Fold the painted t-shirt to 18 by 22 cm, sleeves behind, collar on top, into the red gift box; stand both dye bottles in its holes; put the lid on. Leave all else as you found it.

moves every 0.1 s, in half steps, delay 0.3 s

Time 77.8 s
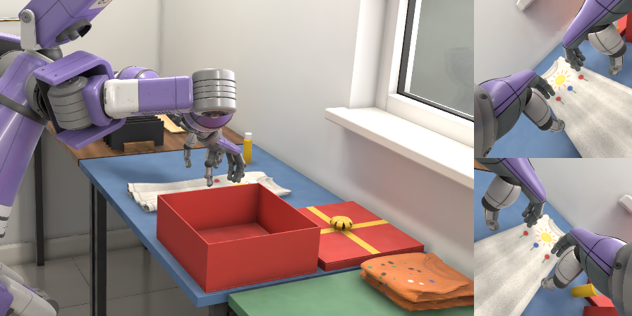C519 R499673721500600500573500568060t515509624i521584625m504584625r488585622e493595635 L485673748500600500402499481060t515491624i521416625m504416625r487415622e399626787

R500508502 L500510500
R500520502500502500500 L502520500
R500528504 L502528500
R502530504500502500500 L502530498500498500500e500510494
R500528504 L502528498
R500524502502502500500 L502524500500498498500
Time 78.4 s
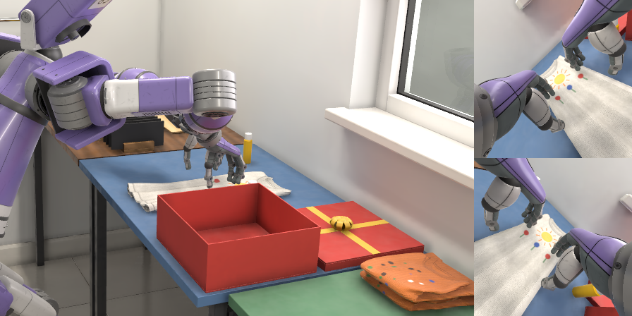C519 R499676721500600500574500567060t515509624i521584625m504584625r488585622e494596637 L485676748500600500402499481060t515491624i521416625m504416625r487415622e399627787

R500518500 L500520500
R500512500 L500512500
R500512500 L502510500
R500512500 L500512500
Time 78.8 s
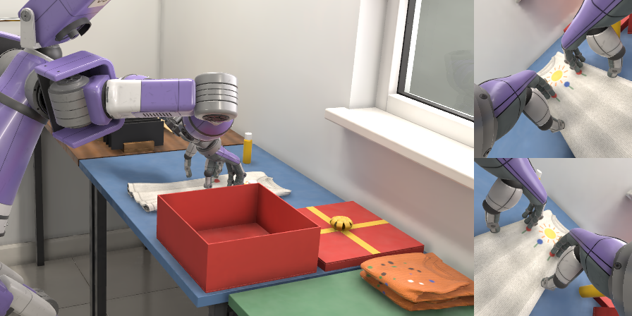C519 R499681722500600500575500567060t515509624i521584625m504584625r488585622e494599639 L486682748500600500402500480060t515491624i521416625m504416625r487415622e398630786

R500512500 L500512500
R500512500 L500512500
R500512500 L500512498
R500510500 L500510500
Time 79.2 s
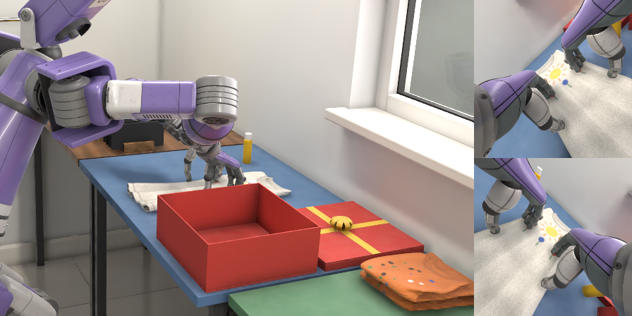C519 R499684722500600500575500566060t515509624i521584625m504584625r488585622e494600639 L486684748500600500402500480060t515491624i521416625m504416625r487415622e398631786

L500506500
hold
hold
hold
